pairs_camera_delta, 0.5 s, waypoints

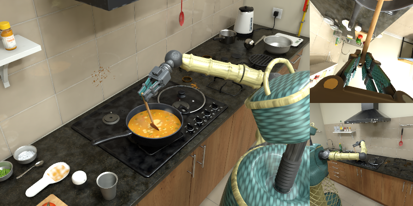R -46 -37 1397, -59 73 -35, 77 37 -52, 15. Base. Camera 1098, -1 -81 -58

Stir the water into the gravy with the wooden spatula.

position x=-40 y=+6 z=-11 rotation rx=+0.5 ry=+0.3 rz=-0.5 grip=-15 | base forward=+0 left=+0 turn_left=+0.0
